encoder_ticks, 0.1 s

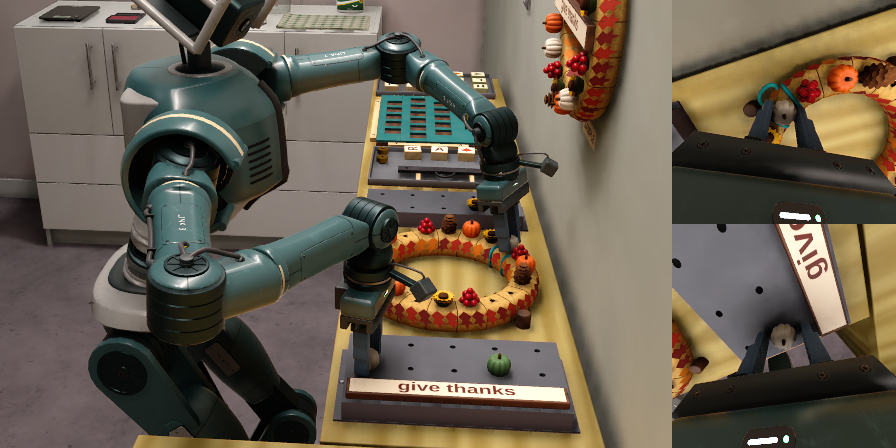R joints 76 80 -81 134 -95 89 -112, 316 -300 51, 0 -1 -100, -25 -97 0, 46. L joints 97 24 -104 84 -88 69 -150, 548 76 59, 18 -10 -98, -50 -87 0, 31. Torso joints 358. Base. Camera 359 -1385 769, -7 90 -43, 100 8 0
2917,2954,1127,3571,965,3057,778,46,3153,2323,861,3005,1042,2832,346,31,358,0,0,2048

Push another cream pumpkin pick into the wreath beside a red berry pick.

2916,2952,1127,3568,965,3057,777,46,3146,2322,857,3001,1038,2825,344,0,357,0,0,2048
